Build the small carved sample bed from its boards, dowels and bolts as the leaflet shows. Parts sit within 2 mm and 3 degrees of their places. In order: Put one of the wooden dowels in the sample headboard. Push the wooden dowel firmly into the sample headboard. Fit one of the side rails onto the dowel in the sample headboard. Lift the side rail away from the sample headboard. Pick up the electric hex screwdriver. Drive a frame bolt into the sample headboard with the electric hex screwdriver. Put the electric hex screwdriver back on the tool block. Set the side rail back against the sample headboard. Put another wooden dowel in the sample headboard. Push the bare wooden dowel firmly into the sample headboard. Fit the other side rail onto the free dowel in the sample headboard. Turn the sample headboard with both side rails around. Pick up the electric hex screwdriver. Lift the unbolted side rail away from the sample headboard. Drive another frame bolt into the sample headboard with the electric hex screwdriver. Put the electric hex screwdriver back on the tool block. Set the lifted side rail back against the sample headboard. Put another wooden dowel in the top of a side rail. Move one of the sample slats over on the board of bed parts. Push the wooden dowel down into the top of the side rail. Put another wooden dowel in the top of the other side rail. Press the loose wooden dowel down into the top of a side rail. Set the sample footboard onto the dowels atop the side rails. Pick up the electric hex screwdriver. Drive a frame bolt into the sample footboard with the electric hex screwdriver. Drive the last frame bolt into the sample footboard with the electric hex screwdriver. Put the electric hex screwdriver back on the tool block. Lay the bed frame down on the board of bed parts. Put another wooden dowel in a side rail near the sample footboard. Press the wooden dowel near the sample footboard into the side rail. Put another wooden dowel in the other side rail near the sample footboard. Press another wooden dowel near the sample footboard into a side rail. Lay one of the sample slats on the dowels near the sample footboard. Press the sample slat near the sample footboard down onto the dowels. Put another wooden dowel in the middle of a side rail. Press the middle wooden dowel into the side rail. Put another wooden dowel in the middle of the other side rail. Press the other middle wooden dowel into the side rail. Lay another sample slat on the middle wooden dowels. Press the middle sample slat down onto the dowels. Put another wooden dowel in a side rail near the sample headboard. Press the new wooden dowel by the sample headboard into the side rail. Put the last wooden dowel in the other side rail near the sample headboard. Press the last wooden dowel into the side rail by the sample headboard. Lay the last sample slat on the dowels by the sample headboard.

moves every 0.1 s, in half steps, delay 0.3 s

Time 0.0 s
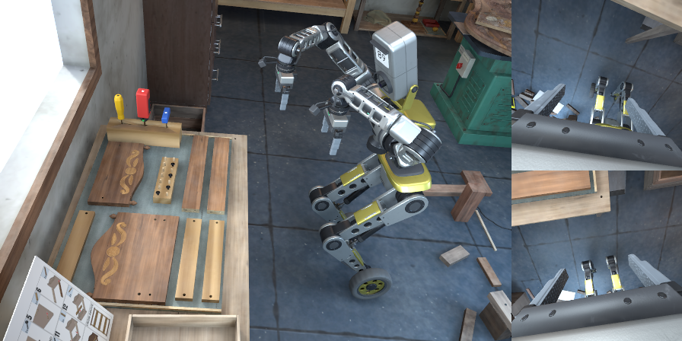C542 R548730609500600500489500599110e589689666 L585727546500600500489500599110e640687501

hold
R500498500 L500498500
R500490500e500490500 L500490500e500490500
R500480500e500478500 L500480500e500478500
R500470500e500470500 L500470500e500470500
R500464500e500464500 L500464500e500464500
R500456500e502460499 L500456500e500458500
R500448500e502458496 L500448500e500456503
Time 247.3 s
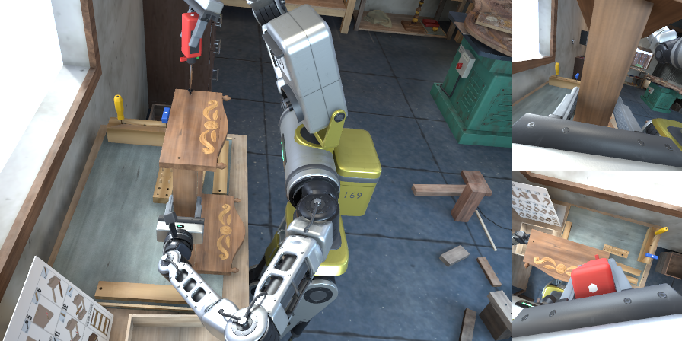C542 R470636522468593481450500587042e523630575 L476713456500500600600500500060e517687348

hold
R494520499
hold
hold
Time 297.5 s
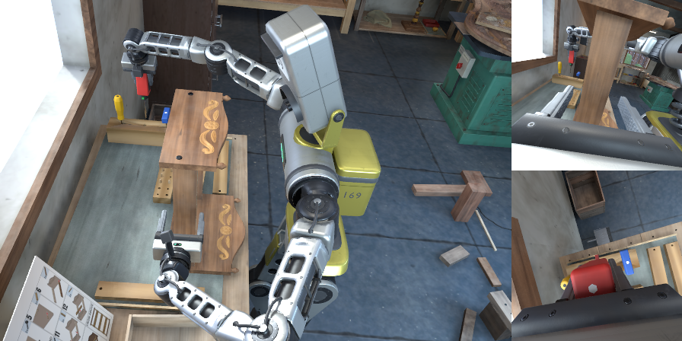C542 R422725608502593536600499495042e489670567 L476713442500501600600500500082e526684344

hold
hold
hold
hold
R500496497
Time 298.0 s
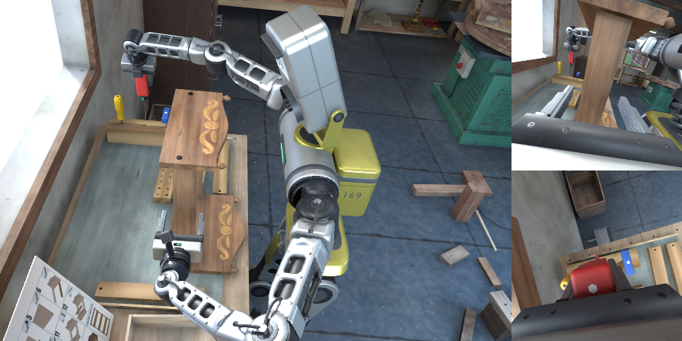C542 R421725608502593536600500495042e489670567 L476713442500501600600500500082e526685344

hold
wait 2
R499500496
R500506490
R499510486
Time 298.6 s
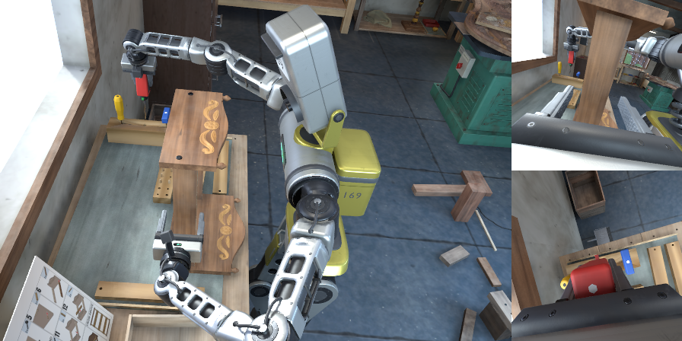C542 R421725608502593536600499496042e489670567 L476713442500501600600500500082e526685344

R499514486
R498516488
R499516493
R501514494
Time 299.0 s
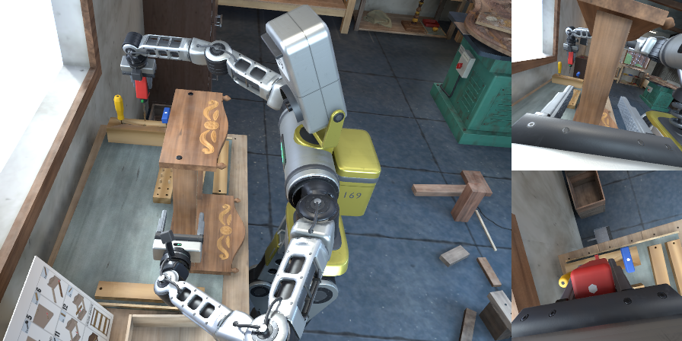C542 R421727605502593536600500496042e490670568 L476713442500501600600500500082e526685344

R502512499
R500508500
R500504500
hold
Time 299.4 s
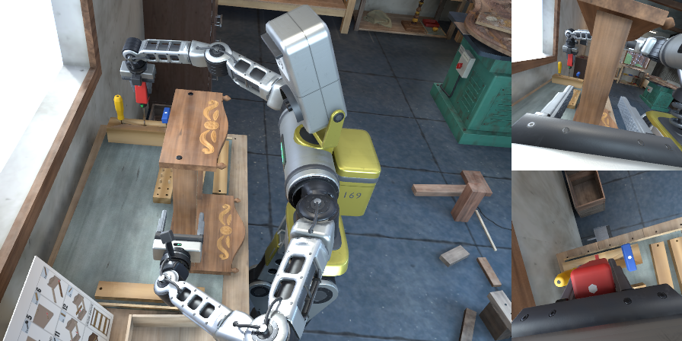C542 R421731604502593536600499496042e490672568 L476713442500501600600500500082e526685344

hold
hold
R500508500
R500520500
R499536498
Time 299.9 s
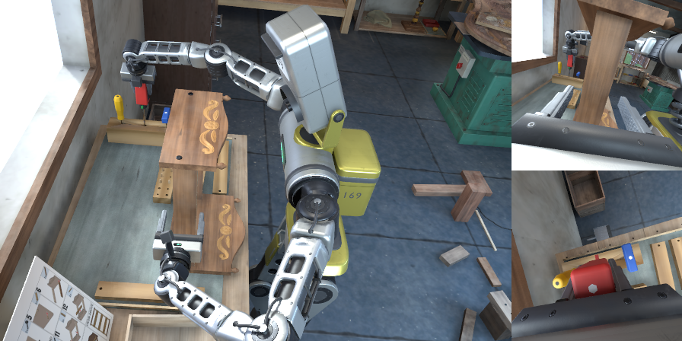C542 R421732604502593536600500496042e490672568 L476713442500501600600500500082e526685344

R502546499
R502546499
R500538500
R500524500
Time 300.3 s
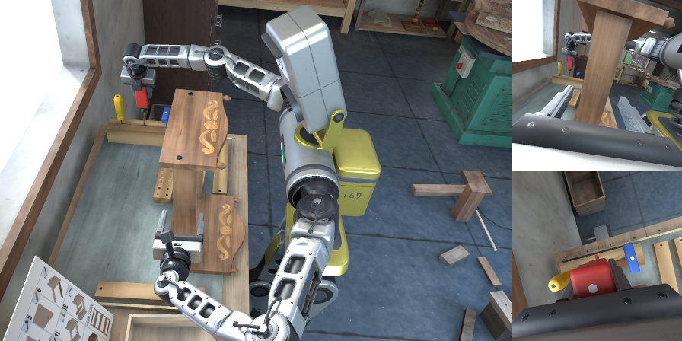C542 R421738604502593536600499496042e489676567 L476713442500501600600500500082e526685344

R500512500
hold
hold
R500500500500500500522
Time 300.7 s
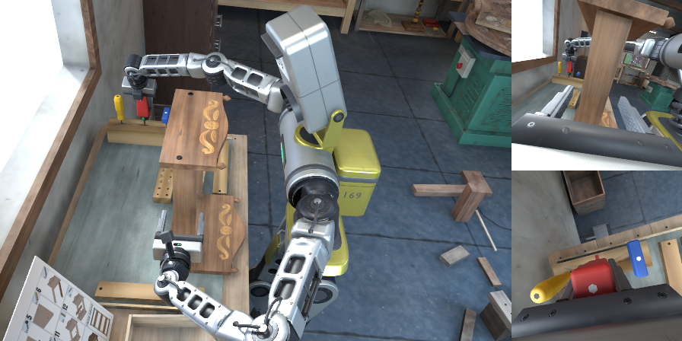C542 R421746604502593536600499496042e488680566 L476713442500501600600500500082e526685344

hold
hold
hold
R500498500
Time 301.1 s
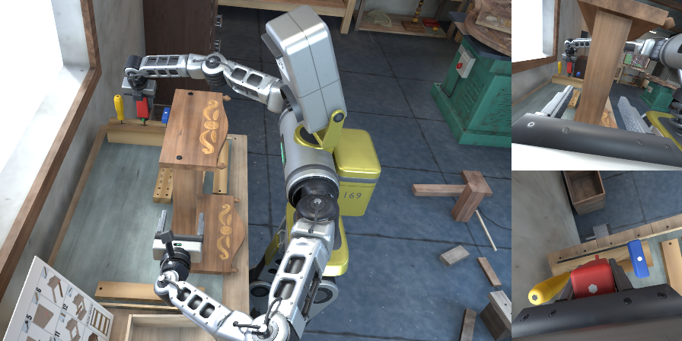C542 R421746604502593536600500495064e488680566 L476713442500501600600500500082e526684344

R499486496
R498470488
R499446480e505456509
R500426474
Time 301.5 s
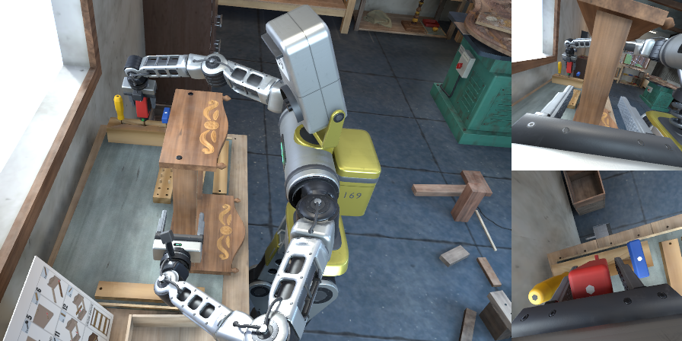C542 R421746604502593536600499496064e488679566 L476713442500501600600500500082e526685344

R500416474
R499420480
R498438488
R499460493
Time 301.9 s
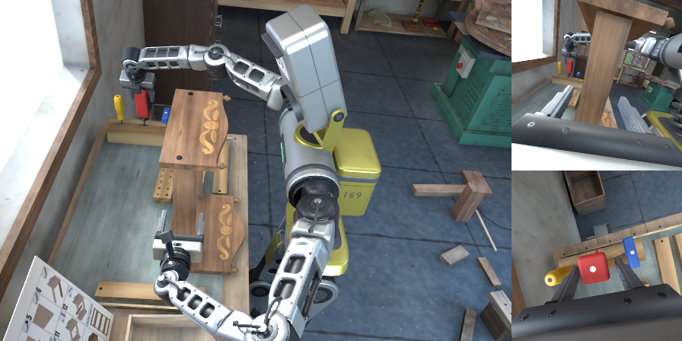C542 R421730599502593536600500496064e490669568 L476713442500500600600500500082e526684344

R500480497
hold
hold
hold
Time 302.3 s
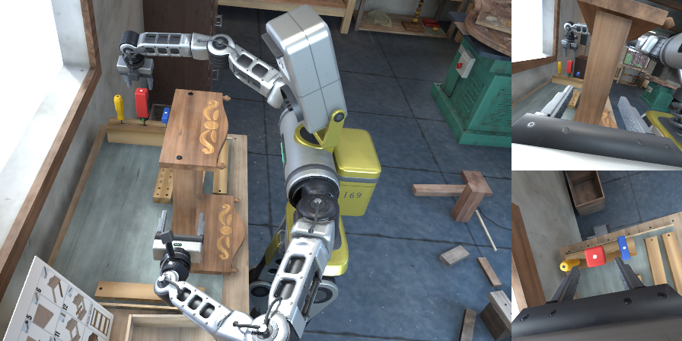C542 R421720597502593536600500495064e491664568 L476713442500500600600500500082e526684344

hold
hold
R498502501
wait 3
B496500500
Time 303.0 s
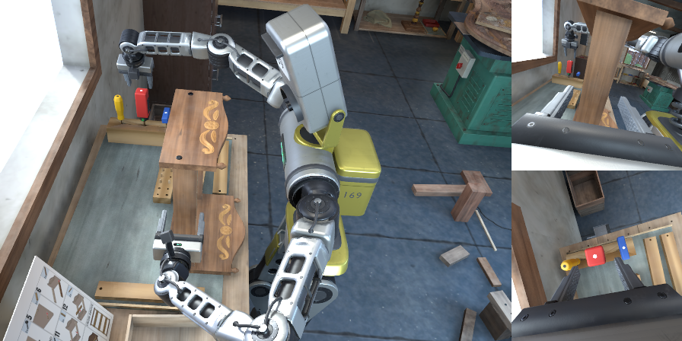C542 R421720597502593536600499496064e491664568 L476713442500501600600500500082e526684344

B485500500
R503498500 B470500500
B456500500
B447500500
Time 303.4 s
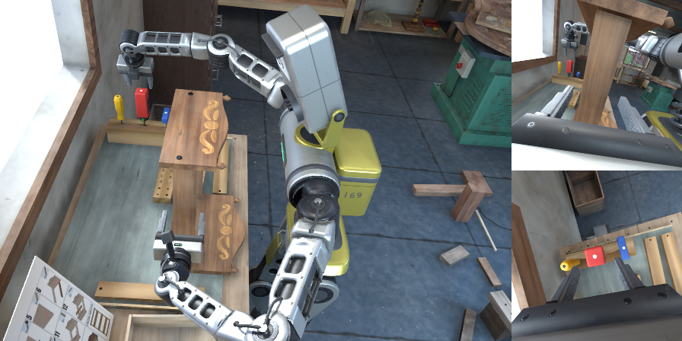C542 R424721597502593536600499496064e493664568 L479713442500501600600500500082e528684344

B445500500
B449500500
B458500500
B470500500
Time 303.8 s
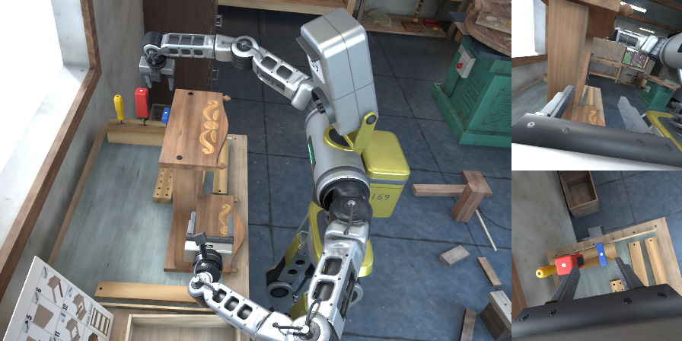C542 R445720598502593536600499495064e515664568 L500713443500500600600500500082e550684344

B486500500
hold
hold
hold
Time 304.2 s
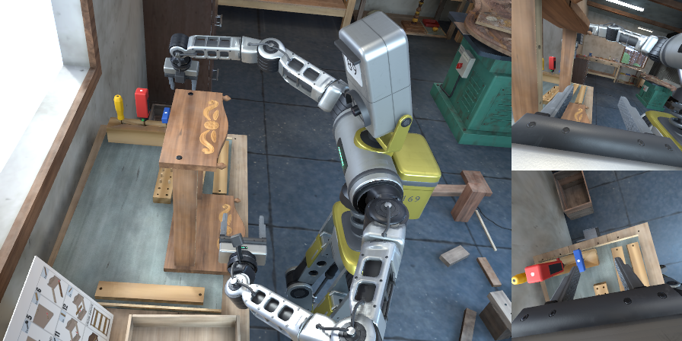C542 R460720598502593536600500496064e529664569 L515713443500501600600500500082e564684344

hold
hold
hold
R502510486493496503484 L493502508496492501466
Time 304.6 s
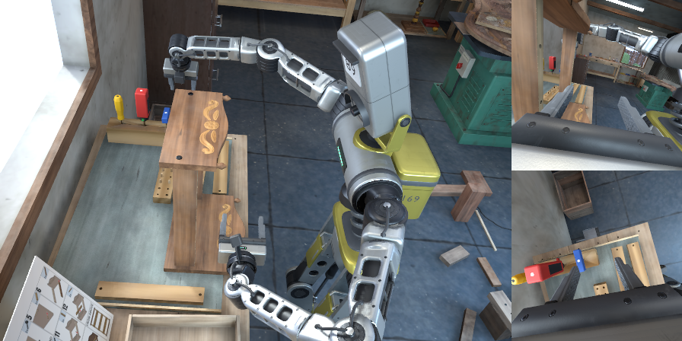C542 R459720598502593536600500495064e529664568 L514713443500501600600500500082e564684344

R506520469483492508500 L486506521490480500500
R510532448468486515500 L475510533483466504500
R511544427458480521500 L466512538475454504500
R514550412450476524500 L458514528474444506500
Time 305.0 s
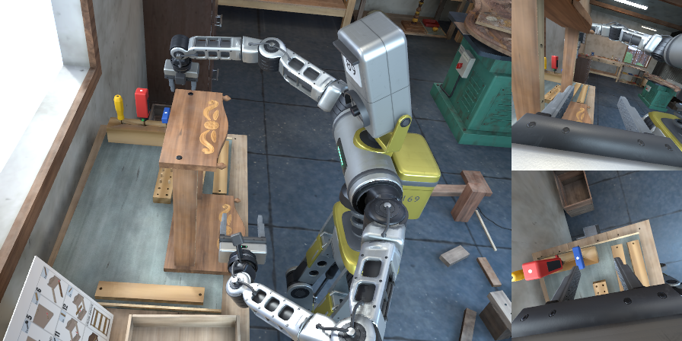C542 R459722595498595530600502499048e532664572 L512714445493504600600500507049e564684344

R516554402446474525500 L454520513472440507500
R517552399443472525500 L455524498472438507500e499558511
R518550401444472527500 L453522486476438509500e491568518
R519548403444474527500 L453526486490436510500e481590533
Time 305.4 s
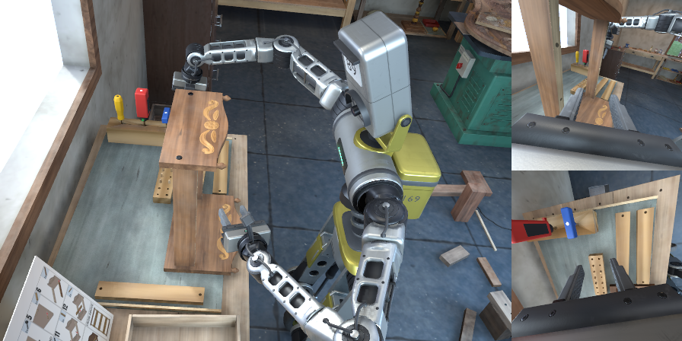C542 R463735573477597487596524513048e545669585 L502718451450524583586512549048e565688344

R520548407445478524500 L457536494504434512500e475616556
R526548423448496519500 L460544504518434516500e481638582
R530548445452516510500 L466552512527434517500e495646606
R536548474459542497500 L474552516529438517500e508630619
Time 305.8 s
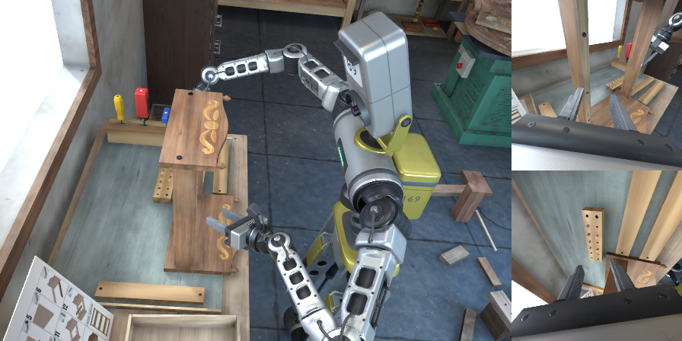C542 R467744554468580450588545516048e553680591 L494723450419523553558520579048e562708352

R540548499463564483500 L480548516525444516500e513602618
R543550512464576475500 L487538513520458512500e510568595
R544548516467578472500 L493526511512474508500
R533530509475560482500 L497514505505486503500
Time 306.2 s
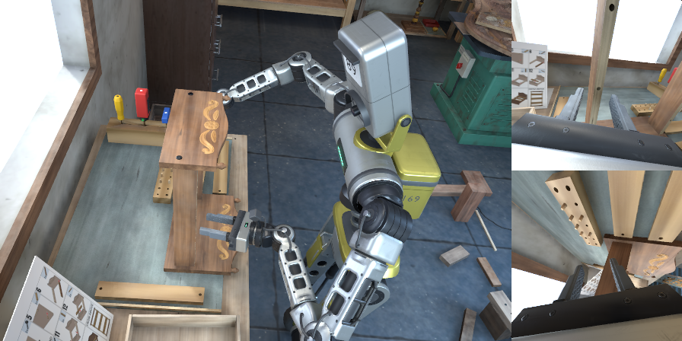C542 R474754547450562439586544474048e563685595 L487734452401504513513506599048e562735376

R518512501484536493500 L498506501
R509506495488524497500
R511504494489522499500
R512502496489524499500
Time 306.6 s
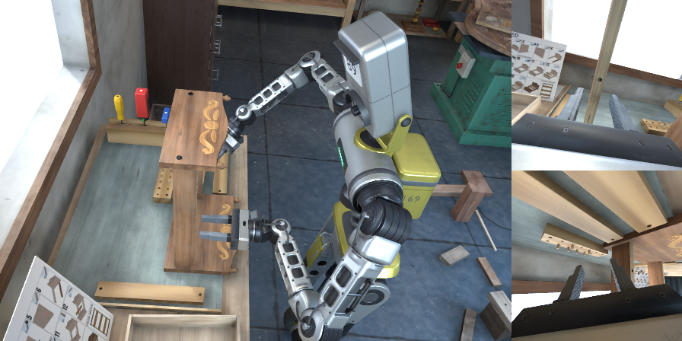C542 R481761549434560454569523431048e571685597 L486737453400500500500500600048e563741385

R509498492488522502500
R506492485489518506500
R503488482492516509500
R501482479492514512500
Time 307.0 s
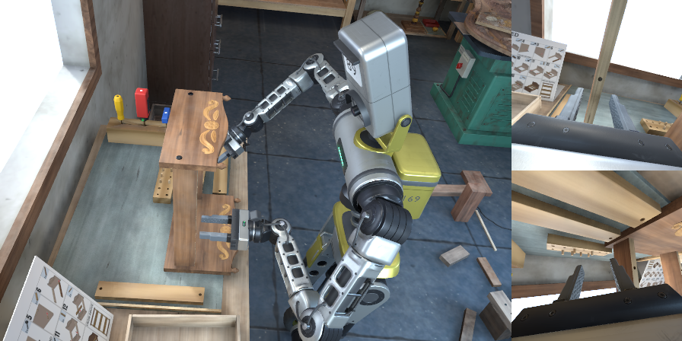C542 R484761548427556461556516419048e575689598 L486738453400500500500500600048e563741385

R501480479492514512500
R502482480492516512500e510520497
R502480478490516513500
R503464456484524525500
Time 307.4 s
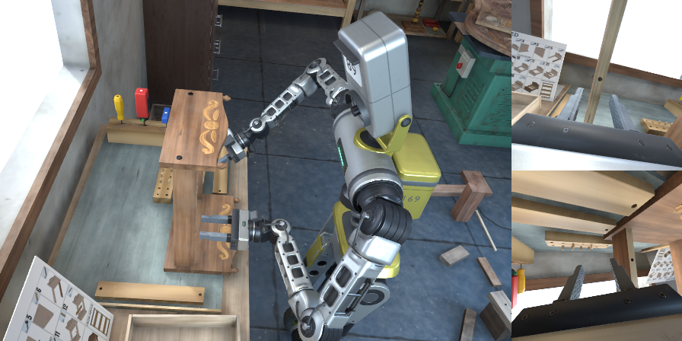C542 R484757543418546467543514411048e578692597 L486737453400500500500500600048e563741385

R501438435480536542500
R505430429478540543500 L500500500
R507436438480536539500
R506452457484528531500
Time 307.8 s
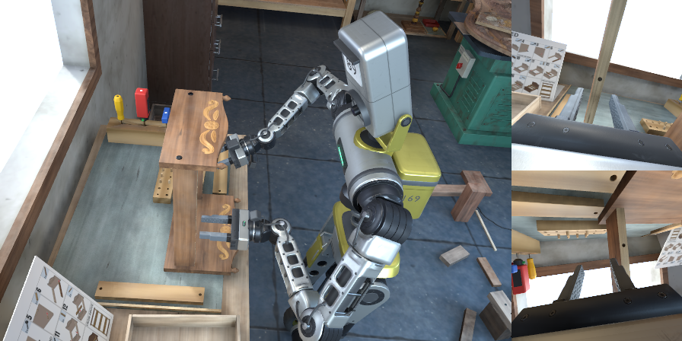C542 R485749534406526479524510403048e579703594 L486738453400500500500500600048e563740385

R505468471489518522500
R503484485496510511500
hold
hold
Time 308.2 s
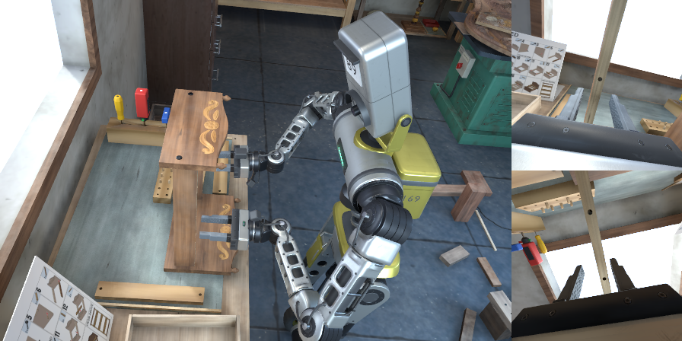C542 R486738524400502499501500400048e578721584 L486737453400500500500500600048e563740385

hold
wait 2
R497500500 L499500498
hold
L497500500
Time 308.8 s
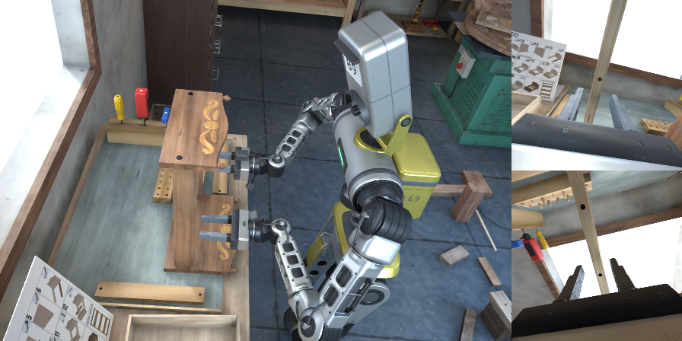C542 R486737523400500500500500400048e578723583 L486737454400500500500500600048e563740385

hold
hold
R489500499498498501500 L490500500
R473500498 L479500499
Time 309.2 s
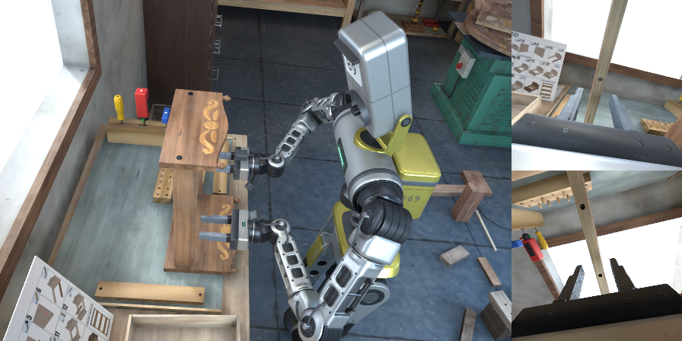C542 R486737523400500500500500400048e578723583 L486737453400500500500500600048e563740385

R459500500500498500500 L464500500500498500500
R452500498500498500500 L454500501
R452500498 L454500501
R456500499 L459500500
